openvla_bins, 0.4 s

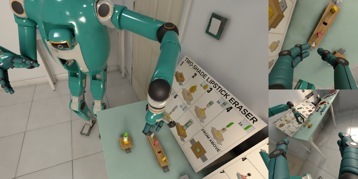R -480 -54 623, 80 59 -11, -59 76 -25, 126, tips 0 -75 146, 12 74 147, -12 74 147. L 79 172 619, 0 72 69, -71 48 -51, 20, tips 0 19 146, 12 -18 147, -12 -18 147. Base. Camera 615, 4 -73 -68

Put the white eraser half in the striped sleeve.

128 128 128 128 128 128 255 128 128 128 128 128 128 128 128 128 128 131 131 127 131 129 41 128 128 128 128 128 128 128 128 128 128 128 128
